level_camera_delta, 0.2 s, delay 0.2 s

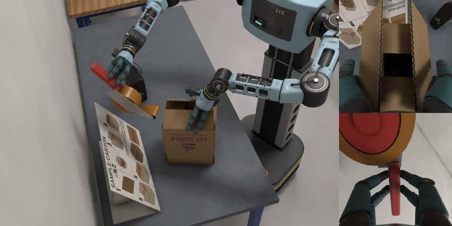R -286 985 980, -35 5 -94, 69 -66 -29, 15, tips 18 -17 130, 19 14 130, -19 15 130, -19 -17 130. L 6 1158 945, -49 87 6, 11 0 99, 112, tips 18 85 120, 19 -85 119, -19 -85 119, -19 86 119. Base. Camera 2192, -6 77 63, 100 7 0

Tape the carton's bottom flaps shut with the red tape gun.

R498505502499498502485t500525488i500464475m500464477r500535478 L502451497500505501500t500482511i500517510m500501500r500500500 B500500500
